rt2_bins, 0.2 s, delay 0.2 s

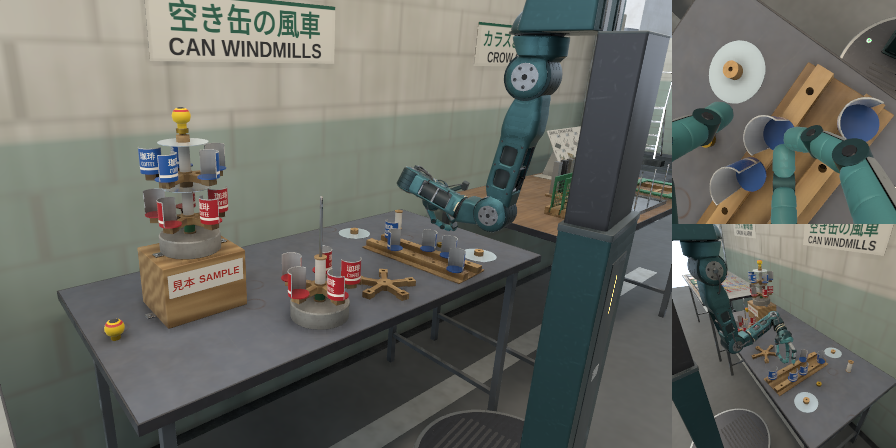R 333 -157 146, -25 -45 -85, -5 89 -46, 31, tips 0 -54 153, 8 5 153, -8 5 153. Base. Camera -387 1195 643, 63 -71 -32, -74 -67 2

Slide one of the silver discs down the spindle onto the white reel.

0 126 93 108 131 85 96 203 128 128 128 128 128 128 128 128 128 128 128 128
